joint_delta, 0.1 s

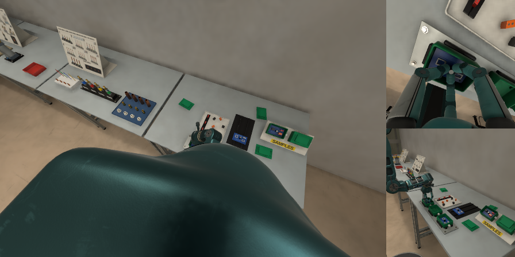R joints -8 -6 103 40 -89 99, 349 112 45, 3 2 -100, 1 -100 -2, 8, tips 0 -11 152, 11 6 152, -11 6 152. Torso joints 836. Base. Camera 85 26 859, 39 19 -90, 43 -90 0

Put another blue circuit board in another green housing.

R499496512499495506492t500509495i485495493m513496493 B500500500
